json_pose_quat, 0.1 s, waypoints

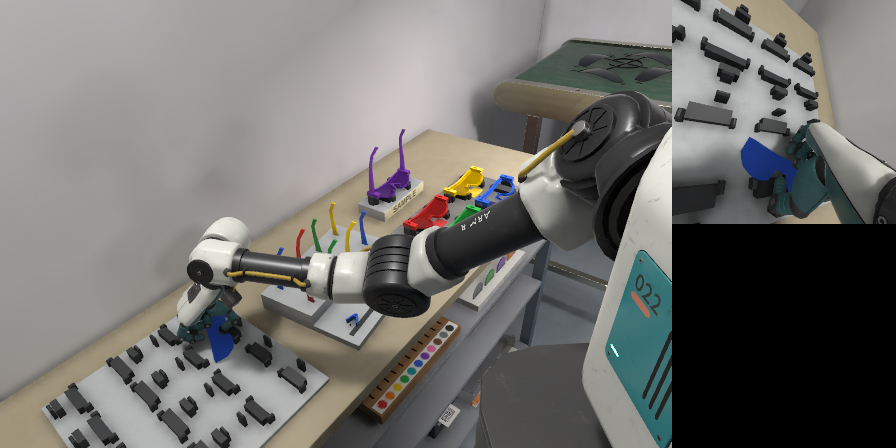R 562 -429 14, -14 -18 -97, 93 30 -19, 20, tips 16 22 107, 17 72 107, 6 43 75, -9 40 66, -22 39 60. Base. Camera 261 213 697, 5 -82 -56, -100 -1 -9
{"arm": {"position": [0.562, -0.429, 0.014], "rotation": [0.007, -0.579, -0.807, 0.114], "gripper": 0.020, "thumb": [0.016, 0.022, 0.107], "index": [0.017, 0.072, 0.107], "middle": [0.006, 0.043, 0.075], "ring": [-0.009, 0.040, 0.066], "little": [-0.022, 0.039, 0.060]}, "base": [0.000, 0.000, 0.000]}

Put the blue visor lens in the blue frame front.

{"arm": {"position": [0.562, -0.430, 0.013], "rotation": [0.006, -0.579, -0.807, 0.114], "middle": [0.006, 0.043, 0.074], "little": [-0.021, 0.039, 0.059]}}
